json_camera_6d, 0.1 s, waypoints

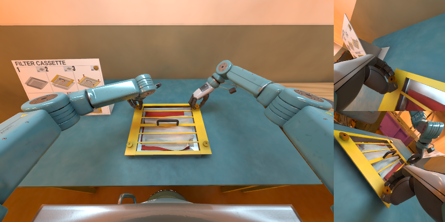R 171 -28 626, 0 64 77, -97 19 -16, 21, tips 16 28 125, 24 65 125, 6 64 126. L -166 -25 624, 0 64 77, 85 41 -34, 20, tips 15 -28 125, 24 -64 126, 7 -64 125. Base. Head 0 50. Camera 521, 0 -64 -77
{"right": {"position": [0.171, -0.028, 0.626], "rotation": [0.248, 0.742, -0.623, -0.969, 0.188, -0.162], "gripper": 0.021, "thumb": [0.016, 0.028, 0.125], "index": [0.024, 0.065, 0.125], "middle": [0.006, 0.064, 0.126]}, "left": {"position": [-0.166, -0.025, 0.624], "rotation": [0.529, -0.648, 0.547, 0.848, 0.408, -0.338], "gripper": 0.020, "thumb": [0.015, -0.028, 0.125], "index": [0.024, -0.064, 0.126], "middle": [0.007, -0.064, 0.125]}, "base": [0.000, 0.000, 0.000], "head": [0.000, 0.871]}

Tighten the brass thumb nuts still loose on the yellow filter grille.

{"right": {"position": [0.171, -0.028, 0.627], "rotation": [0.234, 0.746, -0.623, -0.972, 0.179, -0.151], "gripper": 0.005, "thumb": [0.016, 0.036, 0.123], "index": [0.024, 0.061, 0.125], "middle": [0.007, 0.060, 0.124]}, "left": {"position": [-0.166, -0.026, 0.625], "rotation": [0.540, -0.643, 0.543, 0.842, 0.416, -0.344], "gripper": 0.005, "thumb": [0.015, -0.036, 0.123], "index": [0.024, -0.060, 0.125], "middle": [0.007, -0.061, 0.125]}, "base": [0.000, 0.000, 0.000], "head": [-0.002, 0.872]}
